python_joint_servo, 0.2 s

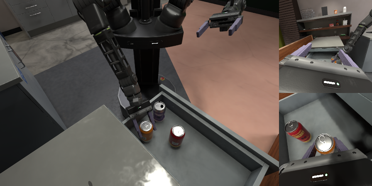R joints -5 69 3 93 8 -18 140, 642 18 82, 57 33 -76, 50 -87 0, 66. L joints -28 -24 -86 144 63 60 8, 389 286 438, 81 -58 -7, -57 -75 -33, 110. Torso joints 535. Camera 967 33 729, -66 -7 -75, -5 100 -5
right.servo_j([-0.083, 1.212, 0.047, 1.626, 0.145, -0.307, 2.441])
right.gripper.move(0.066)
left.servo_j([-0.488, -0.413, -1.503, 2.520, 1.105, 1.055, 0.140])
left.gripper.move(0.110)
torso.move(0.535)

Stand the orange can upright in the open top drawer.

right.servo_j([-0.083, 1.215, 0.046, 1.624, 0.146, -0.307, 2.440])
right.gripper.move(0.082)
left.servo_j([-0.490, -0.413, -1.506, 2.520, 1.105, 1.055, 0.140])
